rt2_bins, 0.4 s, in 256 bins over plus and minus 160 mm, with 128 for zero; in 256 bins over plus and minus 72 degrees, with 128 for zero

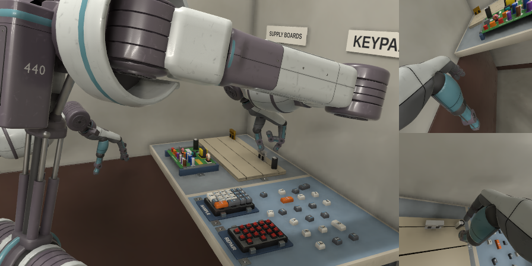R 682 -194 98, 2 2 -100, 45 -89 0, 15, tips 21 33 153, 23 83 155, 9 54 92. L 425 338 -14, 5 2 -100, -100 2 -5, 119, tips 21 14 152, 30 -130 154, 6 -130 154. Base. Camera -410 -621 528, 79 52 -32, 56 -83 2

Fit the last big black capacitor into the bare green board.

0 135 115 117 127 130 125 222 128 128 128 128 128 128 128 128 128 128 128 128 128 128 128 0 128 128 128 128 128 128 128 128 128 128 128 128
